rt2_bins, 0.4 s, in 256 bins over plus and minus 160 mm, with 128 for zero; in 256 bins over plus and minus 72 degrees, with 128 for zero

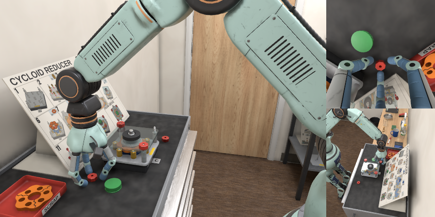R 532 -48 976, 0 0 -100, 96 26 0, 38, tips 0 -27 146, 23 14 146, -24 14 147. Base. Camera 222 431 1380, 22 -90 -37, -97 -24 0

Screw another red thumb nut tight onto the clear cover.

0 128 128 128 128 128 128 215 128 132 128 125 126 128 131 126 128 128 128 128
